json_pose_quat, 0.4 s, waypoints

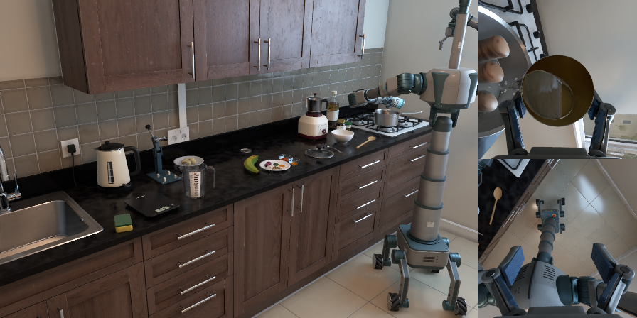R 367 -109 1524, 0 0 -100, 0 -100 0, 96. L 651 115 1136, 74 -62 -24, 1 -35 94, 74. Base. Camera -2404 953 1747, 94 9 -34, 9 -100 0
{"right": {"position": [0.367, -0.109, 1.524], "rotation": [0.000, 1.000, 0.000, -0.001], "gripper": 0.096}, "left": {"position": [0.651, 0.115, 1.136], "rotation": [0.519, 0.751, 0.237, 0.331], "gripper": 0.074}, "base": [0.000, 0.000, 0.000]}

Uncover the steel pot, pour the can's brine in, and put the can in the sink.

{"left": {"position": [0.651, 0.118, 1.134], "rotation": [0.564, 0.715, 0.259, 0.320], "gripper": 0.064}}
